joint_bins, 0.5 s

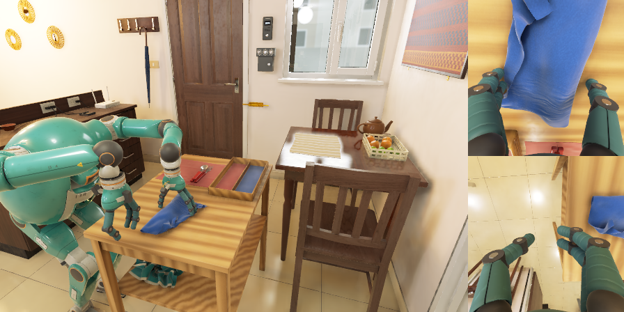R joints 131 77 -86 87 106 -94 -50, 576 -281 879, -1 0 -100, 1 100 0, 35, tips 0 -27 146, 12 25 146, -12 25 146. L joints 123 33 -77 70 -87 90 -117, 588 -16 781, 0 0 -100, -100 2 0, 126, tips 0 74 146, 12 -73 147, -12 -73 147. Torso joints 294. Base. Camera 1064 -749 1356, -28 88 -39, 95 30 -1

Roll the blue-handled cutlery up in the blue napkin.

128 128 128 128 128 128 128 71 128 128 128 128 128 128 128 128 128 132 129 129 130 129 133 132 255 128 128 128 128 128 128 128 128 128 128 128 128 128
